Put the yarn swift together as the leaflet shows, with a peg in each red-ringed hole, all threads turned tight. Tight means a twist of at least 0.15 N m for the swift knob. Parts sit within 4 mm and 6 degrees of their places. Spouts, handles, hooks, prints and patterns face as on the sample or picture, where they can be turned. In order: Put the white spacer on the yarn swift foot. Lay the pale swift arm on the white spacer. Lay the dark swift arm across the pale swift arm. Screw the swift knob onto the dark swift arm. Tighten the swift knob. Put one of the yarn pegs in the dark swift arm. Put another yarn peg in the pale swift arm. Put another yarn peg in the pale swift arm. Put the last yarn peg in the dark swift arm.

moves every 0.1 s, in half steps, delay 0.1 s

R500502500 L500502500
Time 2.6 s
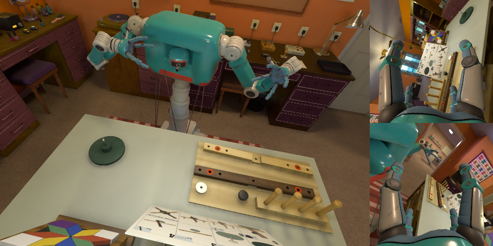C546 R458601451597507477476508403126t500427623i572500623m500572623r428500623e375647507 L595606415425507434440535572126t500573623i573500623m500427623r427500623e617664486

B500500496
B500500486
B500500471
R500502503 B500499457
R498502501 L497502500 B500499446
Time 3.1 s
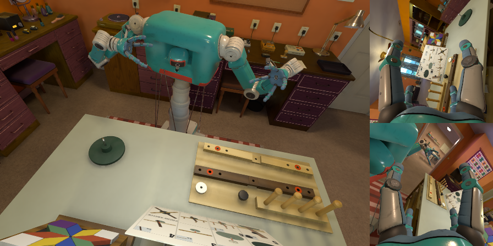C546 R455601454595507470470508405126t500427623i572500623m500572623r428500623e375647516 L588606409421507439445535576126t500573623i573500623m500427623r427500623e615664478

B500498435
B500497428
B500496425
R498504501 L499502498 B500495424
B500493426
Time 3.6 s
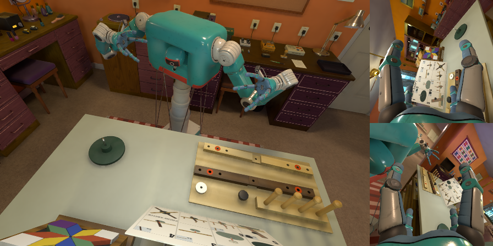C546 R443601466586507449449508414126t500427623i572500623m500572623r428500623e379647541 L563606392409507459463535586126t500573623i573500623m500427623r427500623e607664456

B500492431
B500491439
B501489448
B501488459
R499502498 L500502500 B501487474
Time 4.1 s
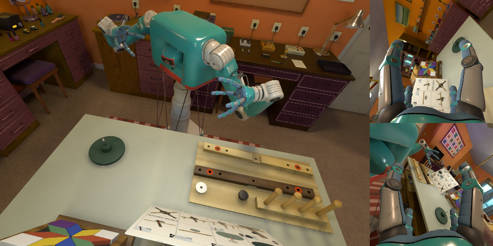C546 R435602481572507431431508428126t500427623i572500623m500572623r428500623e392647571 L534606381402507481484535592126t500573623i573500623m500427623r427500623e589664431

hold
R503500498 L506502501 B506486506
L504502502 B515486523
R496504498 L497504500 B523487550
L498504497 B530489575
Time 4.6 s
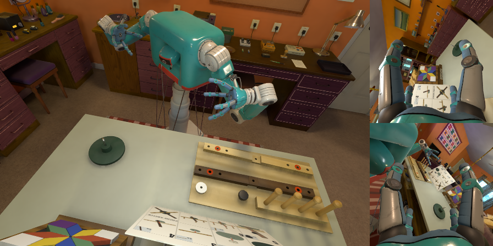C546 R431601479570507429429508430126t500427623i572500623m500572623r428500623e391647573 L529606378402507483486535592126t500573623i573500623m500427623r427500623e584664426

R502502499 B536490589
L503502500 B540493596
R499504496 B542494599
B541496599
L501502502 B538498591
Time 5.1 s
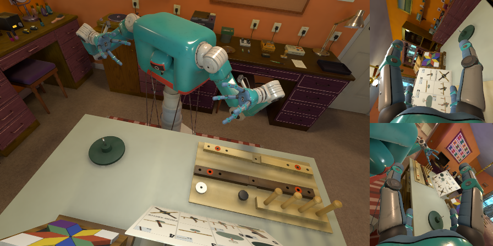C546 R425601451584507447447508416126t500427623i572500623m500572623r428500623e366647536 L543606374408507461466535587126t500573623i573500623m500427623r427500623e586664433

B531500577
B524501557
B515503534
R500502503 L499502498
hold
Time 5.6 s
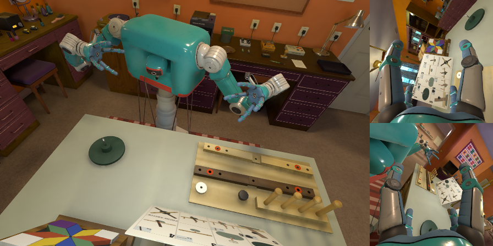C546 R425602431593507464463508407126t500427623i572500623m500572623r428500623e351647499 L556606377417507445450535579126t500573623i573500623m500427623r427500623e587664445

L501500504
hold
hold
hold
hold
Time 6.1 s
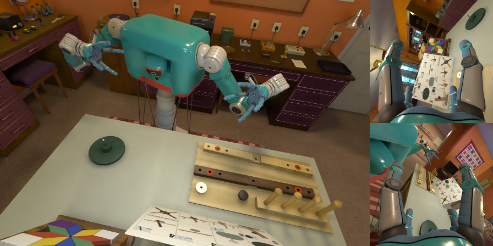C546 R425601431593507464463508407126t500427623i572500623m500572623r428500623e351647498 L556606377417507445450535579126t500573623i573500623m500427623r427500623e587664444

R488502501500504500500 L494506489504498495500t500492500i491500500m500509500r509500500 B500500500
R473502501500510500500 L486512475507496490500t500488500i488500500m500512500r512500500
R453502501500516500500 L478518459512494483500t500489500i489500500m500511500r511500500
R436502501500522500500 L471524446517494477500t500491499i490500499m500510499r510500499
R421502502500528500500 L469528440521492474500t500494500i489500500m500511500r511500500
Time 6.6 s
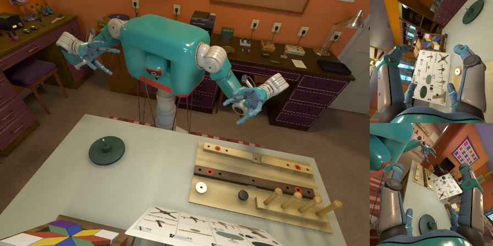C546 R418601431589507455455508411126t500427623i572500623m500572623r428500623e349647503 L552609370420519443451535580108t500561623i561500623m500439623r439500623e590661442

R414502506500532500500 L469530440521490474500t500495500i489500500m500511500r511500500
R410502511500532500500 L471532442521490474500t500495500i488500500m500512500r512500500
R411502515500532500500 L472536443521492474500t500494500i488500500m500512500r512500500
R413502521500532500500 L474538447522492476500t500492500i488500500m500512500r512500500
R413502528500532500500 L477540450523490475500t500491500i488500500m500512500r512500500
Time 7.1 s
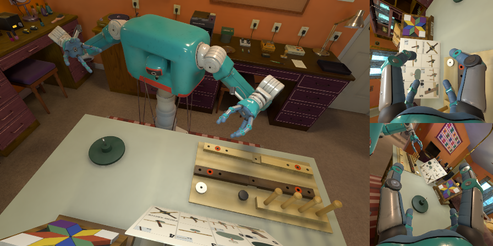C546 R391602434570507429429508430126t500427623i572500623m500572623r428500623e349645527 L543619353434551445453530583079t500550623i542500623m500458623r458500623e601646427

R414502533498532501500 L479542453523490475500t500491500i495500500m500505500r505500500
R418502535498532501500 L480544455522492476500t500492500i495500500m500505500r505500500
R428502535500528500500 L480544457522492476500t500492500i499500500m500501500r501500500
R439502532499524498500 L480544460523492475500t500491498i484500496m500516496r516500496
R457502523499518498500 L482544463525492476500t500497500i498500500m500502500r502500500
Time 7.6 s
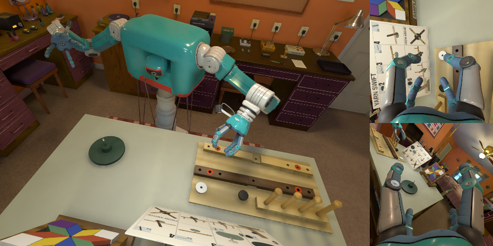C546 R370601443548507413412508452126t500427623i572500623m500572623r428500623e355646544 L537631341454576454453522585057t500537623i533500623m500467623r467500623e603630412

R473502513500512500500 L483544465524492479500t500493499i491500498m500509498r509500498
R489500506 L483544468524490479500t500498501i506500501m500494501r494500501
R497502502 L482544471525490476500
L482544473526492478500
L483544475526492478500t500501500
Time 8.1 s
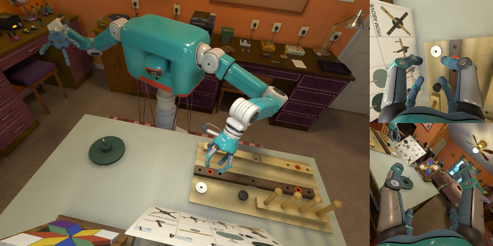C546 R366601445543507410410508457126t500427623i572500623m500572623r428500623e356646546 L534642333473591469450514585052t500533623i532500623m500468623r468500623e598618399

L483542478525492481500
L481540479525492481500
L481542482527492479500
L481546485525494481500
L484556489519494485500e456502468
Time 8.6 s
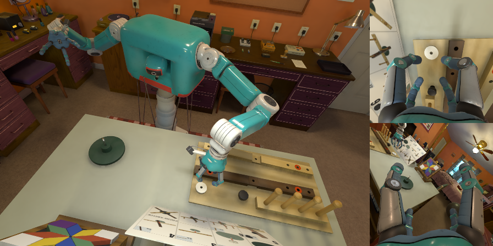C546 R366601445543507410410508457126t500427623i572500623m500572623r428500623e356646546 L529655327495600494444502583054t500534623i534500623m500466623r466500623e579619381

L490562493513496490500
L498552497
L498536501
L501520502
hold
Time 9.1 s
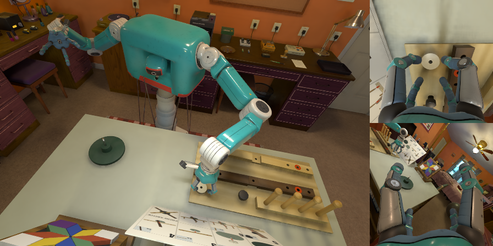C546 R366601445543507410410508457126t500427623i572500623m500572623r428500623e357646546 L527666326500600500443500582054t500534623i534500623m500466623r466500623e575621380

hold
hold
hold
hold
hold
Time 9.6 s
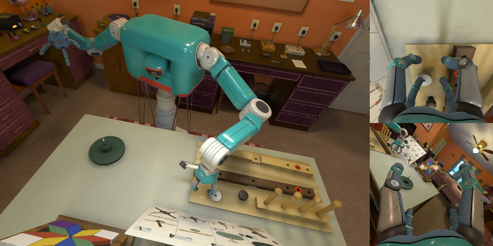C546 R366601445543507410410508457126t500427623i572500623m500572623r428500623e357646546 L527666326500600500443500582054t500534623i534500623m500466623r466500623e575622380

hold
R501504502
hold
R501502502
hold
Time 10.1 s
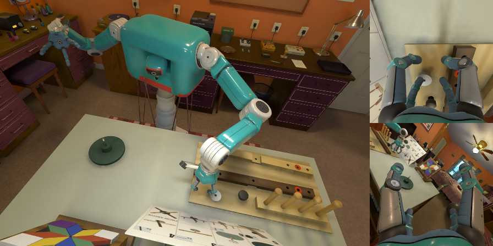C546 R366602445543507410410508457126t500427623i572500623m500572623r428500623e357646546 L527666326500600500443500582054t500534623i534500623m500466623r466500623e575622380

L503500500
L509498496
L521494489
L540488480
L552488473500498500500
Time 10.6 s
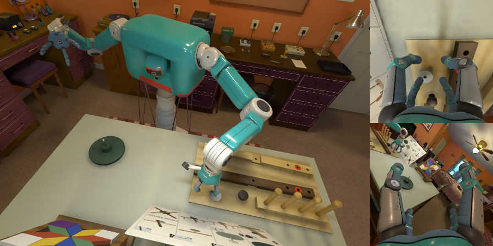C546 R366602445543507410410508457126t500427623i572500623m500572623r428500623e357646546 L532665323500600500443500582054t500534623i534500623m500466623r466500623e577620380

L549506472
L539524478
L521530489
L508526497
L501516502
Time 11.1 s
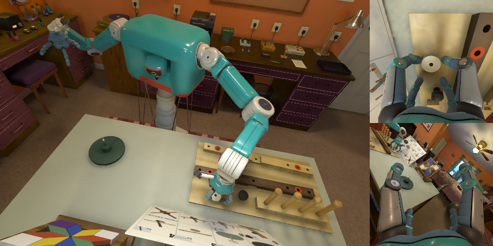C546 R366602445543507410410508457126t500427623i572500623m500572623r428500623e357646546 L540668318500600500442500582054t500534623i534500623m500466623r466500623e578619380

hold
L501502502
hold
L500502500
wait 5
L501502502
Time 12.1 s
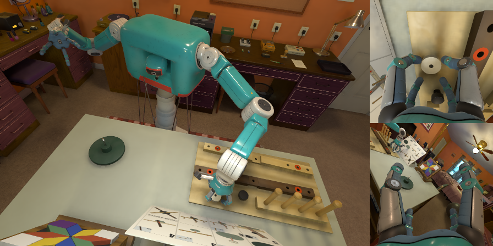C546 R366602445543507410410508457126t500427623i572500623m500572623r428500623e357646546 L540670318500600500442500582054t500534623i534500623m500466623r466500623e577620381

hold
L501502502
hold
hold
L500512500
L500522500
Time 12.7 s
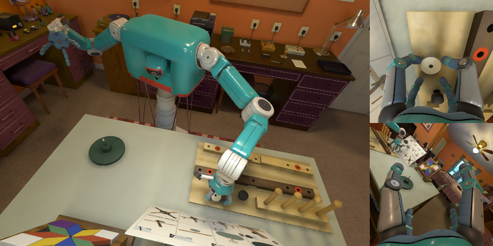C546 R366602445543507410410508457126t500427623i572500623m500572623r428500623e357646546 L540670318500600500442500582054t500534623i534500623m500466623r466500623e578620381

L500524500
L500520500
L498512501
hold
L501502502
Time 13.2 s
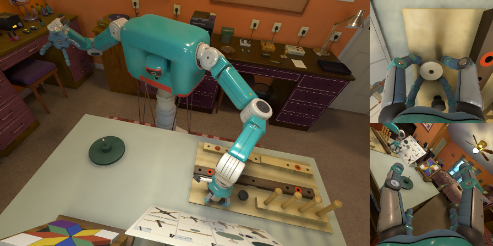C546 R366602445543507410410508457126t500427623i572500623m500572623r428500623e357646546 L540674318500600500442500582054t500534623i534500623m500466623r466500623e577622381

Lt500496500i497500500m500503500r503500500
Lt500495500i496500500m500504500r504500500
Lt500495500
Lt500495500i496500500m500504500r504500500
Lt500495500i496500500m500504500r504500500
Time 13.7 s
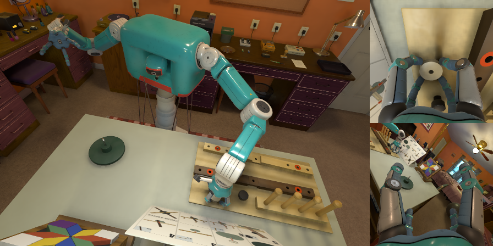C546 R366602445543507410410508457126t500427623i572500623m500572623r428500623e357646546 L540674318500600500442500582045t500528623i530500623m500470623r470500623e577622381

Lt500495500i496500500m500504500r504500500
Lt500495500i496500500m500504500r504500500
Lt500501500i501500500m500499500r504500500
Li501500500r504500500
Lt500496499i496500499m500504499r503500499
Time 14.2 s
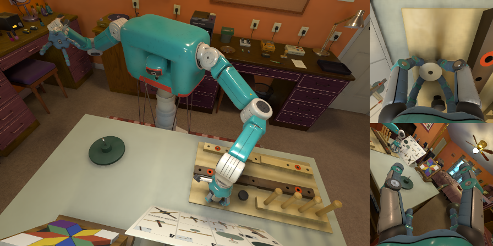C546 R366602445543507410410508457126t500427623i572500623m500572623r428500623e357646546 L540674318500600500442500582041t500526624i528500623m500471623r474500623e577622381

Lt500489496i486500495m500514495r511500495
Lt500483493i478500491m500522491r519500491
Lt500487495i482500493m500518493r516500493
Lr515500494
hold
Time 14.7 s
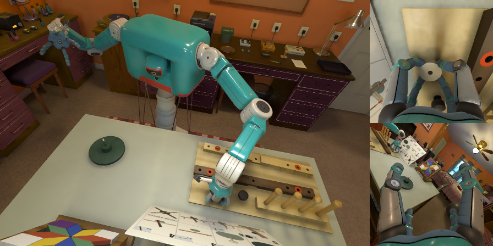C546 R366602445543507410410508457126t500427623i572500623m500572623r428500623e357646546 L540674318500600500442500582036t500523623i526500622m500473622r476500622e577622381

hold
L500486500
L497472502
L480458507
L459454516
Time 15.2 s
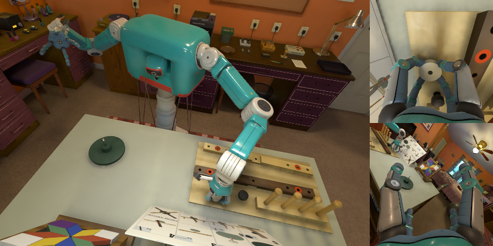C546 R366602445543507410410508457126t500427623i572500623m500572623r428500623e357646546 L539670319500600500442500582036t500523623i526500622m500473622r476500622e577621381

L434462525e484496489
L414474536e471510485
L406480539e463510481
L404480539e462490476
L404482539500502500500e458476472
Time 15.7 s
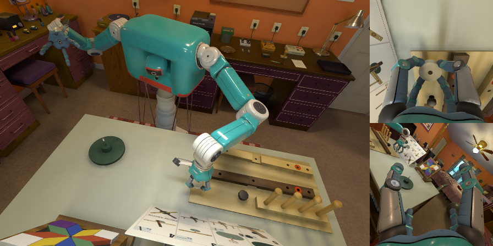C546 R366602445543507410410508457126t500427623i572500623m500572623r428500623e357646546 L519661327500600500442500582036t500523623i526500622m500473622r476500622e572621377

L405482537e454478472
L404480539e449476473
L406480539e442478474
L405480540e438476475
L405480537e432476477
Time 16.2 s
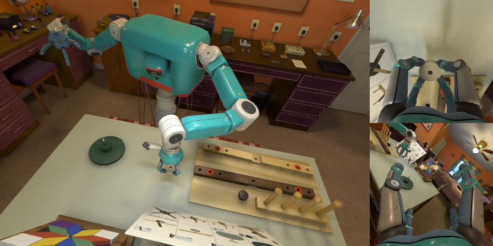C546 R366602445543507410410508457126t500427623i572500623m500572623r428500623e357646546 L492656338500600500443500582036t500523623i526500622m500473622r476500622e558616370

L405478537e427480480
L406480539e425474484
L406480539500502500500e420472488
L405478537
L404480539e413476498
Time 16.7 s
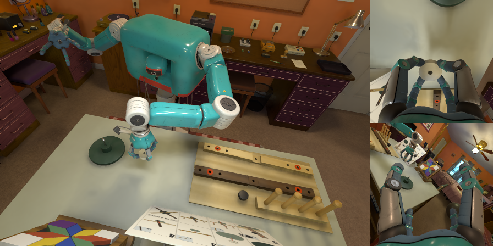C546 R366602445543507410410508457126t500427623i572500623m500572623r428500623e357646546 L466650349500600500444500583036t500523623i526500622m500473622r476500622e538610366

L405480537498500501500e414466503
L406478539e413468508
L406478539
L404478539
L410484537m499517494r514499495
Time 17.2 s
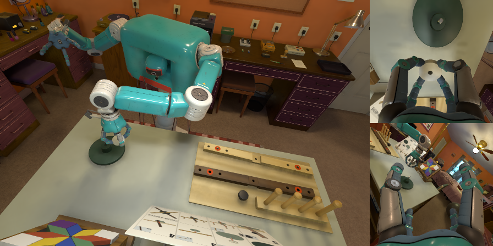C546 R366602445543507410410508457126t500427623i572500623m500572623r428500623e357646546 L440644359500600500444500583036t500523623i526500622m500473622r476500622e514603368

L432506530m499517494r514499495
L457530520498502501500i483499494m499517494
L479538509i483499493m499517493r515499494
L495532504i483499493m498517493r515499494
L501520502t500487494i483499493m498517493r515499494
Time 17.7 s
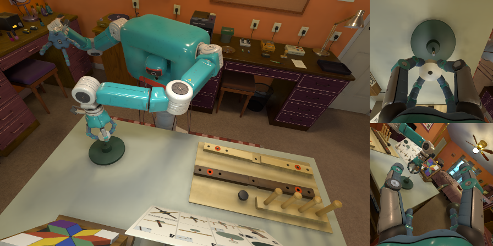C546 R366602445543507410410508457126t500427623i572500623m500572623r428500623e357646546 L426648365500600500444500583036t500523623i526500623m500473623r476500622e498603374

Li483499493m498517493r514499494
Li483499493m498517493r514499494
Li483499493m498517493r514499494
Li483499493m498517493r514499494
Li483499493m498517493r514499494
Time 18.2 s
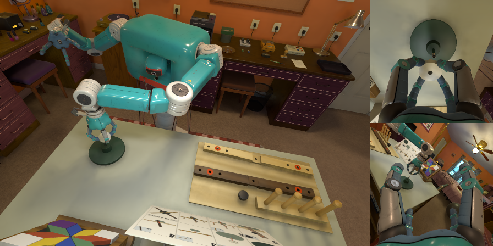C546 R366602445543507410410508457126t500427623i572500623m500572623r428500623e357646546 L427649365499600500444500583036t500523623i526500623m500473622r476500622e498604374

Li483499493m498517493r514499494
Li483499493m498517493r514499494
Li483499493m498517493r514499494
Li483499493m498517493r514499494
Li483499493m498517493r514499494
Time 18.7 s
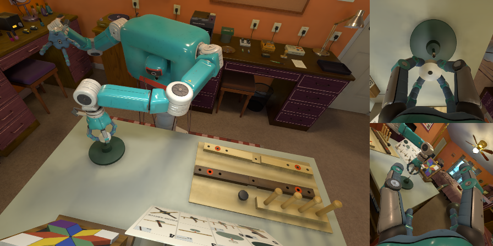C546 R366602445543507410410508457126t500427623i572500623m500572623r428500623e357646546 L427649365499600500444500583036t500523623i526500623m500473622r476500622e498604374

L494504505i483499493m498517493r514499494
L486506511i483499493m498517493r514499494
L480510513i483499493m498517493r514499494
L481512512i483499493m498517493r514499494
L487512510i483499493m498517493r514499494
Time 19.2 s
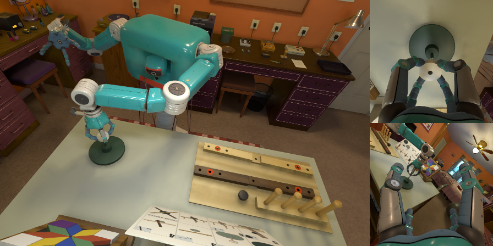C546 R366602445543507410410508457126t500427623i572500623m500572623r428500623e357646546 L423651367500600500444500583036t500523623i526500623m500473622r476500622e496605375

L494512505i483499493m498517493r514499494
Li483499493m498517493r514499494
Li483499493m497517493r514499494
Li483499493m497518493r514499494
Li483499493m497518493r514499494
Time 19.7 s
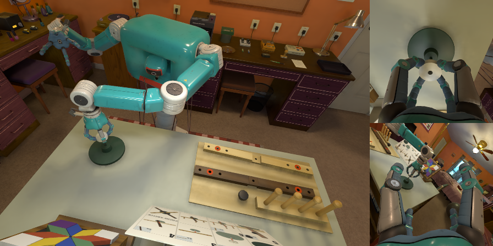C546 R366602445543507410410508457126t500427623i572500623m500572623r428500623e357646546 L422653367499600500444500583036t500523623i526500623m500473622r476500622e494606376

Li483499493m497518493r514499494
Li483499493m497518493r514499494
Li483499493m497518493r514499494
Li483499493m497518493r514499494
L501502502i483499493m497518493r514499494
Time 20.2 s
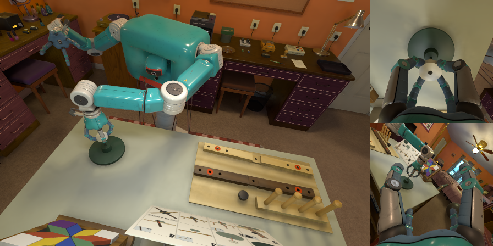C546 R366602445543507410410508457126t500427623i572500623m500572623r428500623e357646546 L422653367499600500444500583036t500523623i526500623m500473622r476500622e494606376

L500506503i483499493m497518493r514499494
L500512503i483498493m497518493r514498494
L501514502i483498493m497518493r514498494
L501512502i483498494m497518493r514498495
L500512500i483498494m497518493r514498495
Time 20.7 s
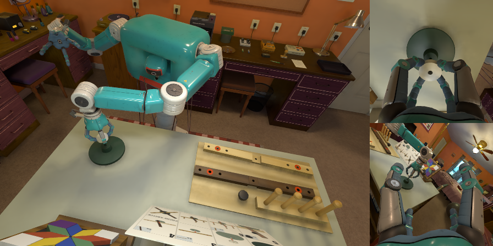C546 R366602445543507410410508457126t500427623i572500623m500572623r428500623e357646546 L422655368500600500444500583036t500523623i526500623m500473622r476500622e494607376

L500514500i483498494m497518493r514498494
L501514502i483498494m497518493r515498494
L501512502i483498494m497518493r515498494
L501512502i483498493m497518493r515498494
L501512502i483498493m497518493r515498494
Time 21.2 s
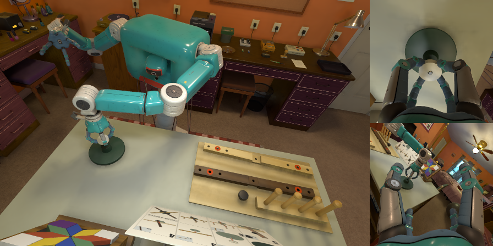C546 R366602445543507410410508457126t500427623i572500623m500572623r428500623e357646546 L422658368499600500444500583036t500523623i526500623m500473622r476500622e494608377

L501512502i483498493m497518493r515498494
L500512500i483498493m497518493r515498494
L500512500i483498493m497518493r515498494
L500512503i483498493m497518493r515498494
L500514503i484498494m497518493r515498494
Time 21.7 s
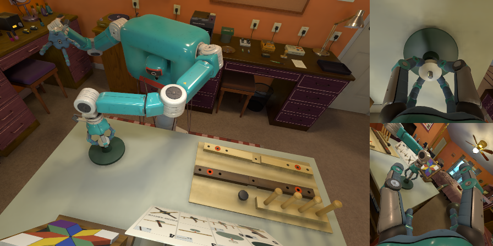C546 R366602445543507410410508457126t500427623i572500623m500572623r428500623e357646546 L422661368499600500444500583036t500523623i526500623m500473622r476500622e494610377

L501514502i484498494m497518493r515498494
L501512502i484498494m497518493r515498494
L500512500i484498494m497518493r515498494
L500512500i484498494m497518493r515498494
L501512502i484498494m497518493r515498494
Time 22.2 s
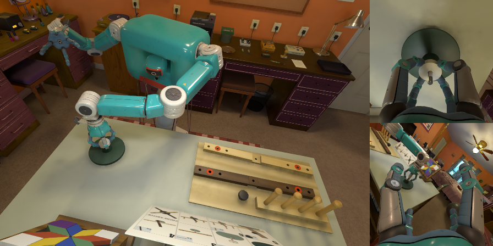C546 R366602445543507410410508457126t500427623i572500623m500572623r428500623e357646546 L422664368500600500444500583036t500523623i526500623m500473622r476500622e494612377

L501512502i484498494m497518493r515498494
L501512502i484498494m497518493r515498494
L500508500i484498494m497518493r515498494
Li484498494m497518493r515498494
Li482498493m497519492r516498493
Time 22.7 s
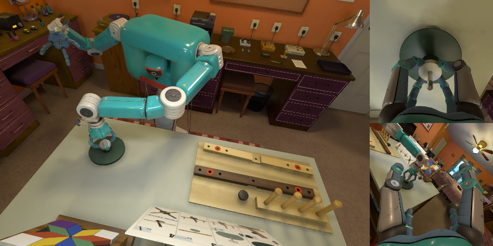C546 R366602445543507410410508457126t500427623i572500623m500572623r428500623e357646546 L422666368499600500444500583036t500523623i526500623m500473622r476500622e494613377

Li482498493m497519492r516498493
Lt500490496i487498495m497515494r512498495
Lt500497499i495499499m499505499r504499499
Lt500501500i501500500m500499500r499500500
Lt500502500i502500500m500498500r498500500
Lt500503500i503500500m500497500r497500500
Lt500504500i504500500m500496500r496500500
Lt500503500i503500500m500497500r497500500
Lt500503500i501500500m500499500r497500500
L500500503t500505500i502500500m500498500r495500500
L501486502t500513500i510500500m500490500r487500500
L504472502t500512500i511500500m500489500
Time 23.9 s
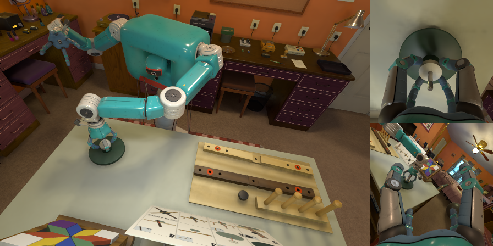C546 R366602445543507410410508457126t500427623i572500623m500572623r428500623e357646546 L422666368500600500444500583050t500531623i532500623m500468623r469500623e494612377

L523458500r491500500
L546452500
L573458500
L593470499t500501500e586496464
L603476499502500499500e600500469
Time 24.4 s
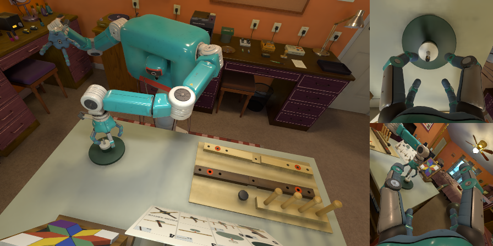C546 R366602445543507410410508457126t500427623i572500623m500572623r428500623e357646546 L431656367499600500444500583070t500542623i542500623m500458623r458500623e504608372

L606482500
L606486500
L606490500
L604494501
L604496501
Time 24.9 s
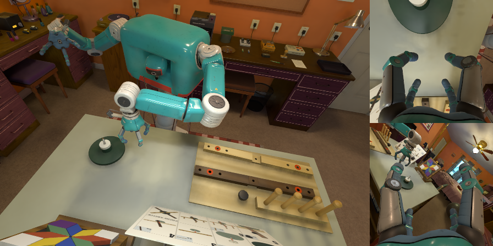C546 R366602445543507410410508457126t500427623i572500623m500572623r428500623e357646546 L463650367499600500444500583071t500542623i542500623m500458623r458500623e537608365

L606498500
L606500500
L606502500
L604502498
L603502499
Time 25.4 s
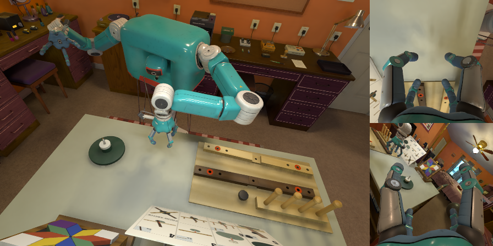C546 R366602445543507410410508457126t500427623i572500623m500572623r428500623e357646546 L489650366500600500444500583071t500542623i542500623m500458623r458500623e561605370

L604502501
L606502500
L606502500502502499500
L606502500
L606500500
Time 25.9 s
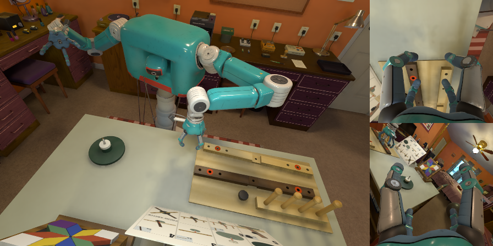C546 R366602445543507410410508457126t500427623i572500623m500572623r428500623e357646546 L518650365500600500445500583071t500542623i542500623m500458623r458500623e587594385

L606502500
L604504501
L606506500
L607508498501500502500
L606510500
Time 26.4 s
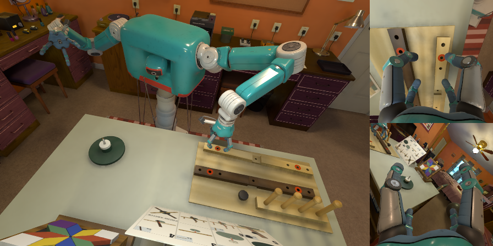C546 R366602445543507410410508457126t500427623i572500623m500572623r428500623e357646546 L549650365500600500445500584071t500542623i542500623m500458623r458500623e598568411

L606514500
L603520499e501474537
L603524499e502486529
L600530499
L596534500
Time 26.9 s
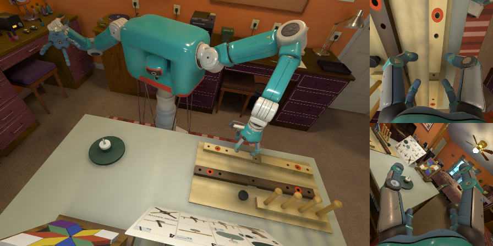C546 R366602445543507410410508457126t500427623i572500623m500572623r428500623e357646546 L575654364499600500445500584071t500542623i542500623m500458623r458500623e598562419

L576546500
L550554502
L524546502
L507534500
L500520500
